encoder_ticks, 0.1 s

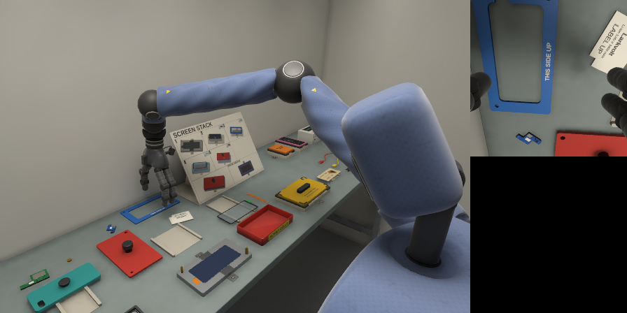R joints 123 1 -122 71 -67 42 -35, 886 112 85, 1 8 -100, -97 -25 -3, 121, tips 0 -73 177, 15 71 178, -15 71 178. Torso joints 460. Base. Camera -87 397 632, 78 -50 -39, -54 -84 -1
3447,2065,662,2854,1287,2523,1653,121,0,-73,177,15,71,178,-15,71,178,460,0,0,2048

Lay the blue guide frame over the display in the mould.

3436,1996,601,2757,1255,2578,1591,122,0,-73,177,15,72,178,-15,72,177,460,0,0,2048
